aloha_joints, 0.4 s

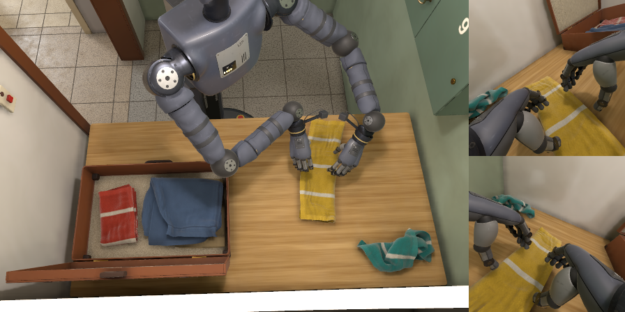R joints 50 2 -93 93 10 -102 134, 458 82 86, 22 22 -95, 77 -63 3, 65, tips 15 6 125, 21 86 125, 4 87 125, -13 88 122, -27 89 109. L joints 41 37 -51 78 89 -62 -37, 528 145 85, -24 -17 -96, -50 87 -4, 65, tips 15 -7 124, 21 -87 125, 4 -86 125, -12 -87 122, -27 -89 109. Torso joints 798. Base. Camera 661 -430 1402, -28 21 -94, 65 76 -2
[0.708, 0.645, -0.892, 1.359, 1.557, -1.079, -0.638, 0.68, 0.015, -0.007, 0.124, 0.021, -0.087, 0.125, 0.004, -0.086, 0.125, -0.012, -0.087, 0.122, -0.027, -0.089, 0.109, 0.877, 0.035, -1.627, 1.621, 0.168, -1.781, 2.340, 0.68, 0.015, 0.006, 0.125, 0.021, 0.086, 0.125, 0.004, 0.087, 0.125, -0.013, 0.088, 0.122, -0.027, 0.089, 0.109, 0.798, 0.000, 0.000, 0.000]

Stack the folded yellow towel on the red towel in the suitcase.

[0.689, 0.611, -0.887, 1.275, 1.568, -1.063, -0.721, 0.68, 0.015, -0.007, 0.124, 0.021, -0.087, 0.125, 0.004, -0.087, 0.125, -0.012, -0.087, 0.122, -0.027, -0.089, 0.109, 0.843, 0.004, -1.648, 1.527, 0.131, -1.734, 2.354, 0.68, 0.015, 0.007, 0.125, 0.021, 0.086, 0.126, 0.004, 0.087, 0.125, -0.013, 0.088, 0.122, -0.027, 0.088, 0.109, 0.798, 0.000, 0.000, 0.000]
